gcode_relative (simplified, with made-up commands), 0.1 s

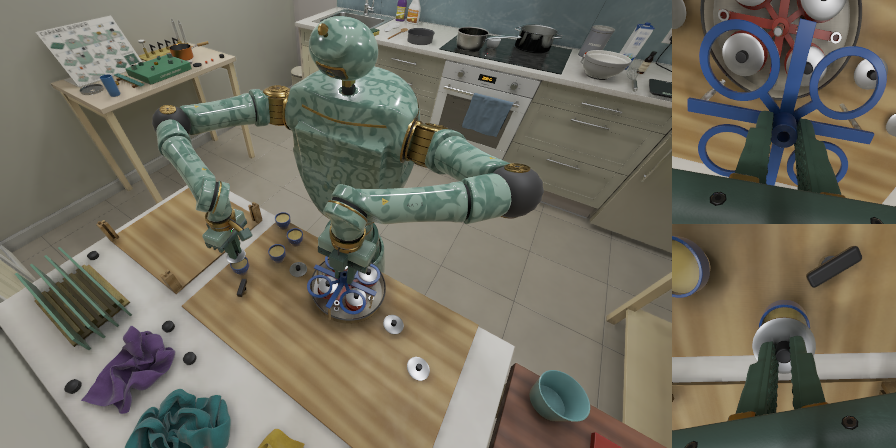R 483 -147 101, 0 0 -100, 100 8 0, 12. L 464 182 191, 2 0 -100, 3 100 0, 20. Base. Camera 808 335 773, -60 -31 -74, -46 89 0

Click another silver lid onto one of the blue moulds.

T1 G91 G1 X0.0 Y0.0 Z0.0 A0.0 B0.0 C0.0 S0.0
T2 G91 G1 X-13.3 Y-3.0 Z-1.8 A0.1 B-0.1 C0.5 S0.0
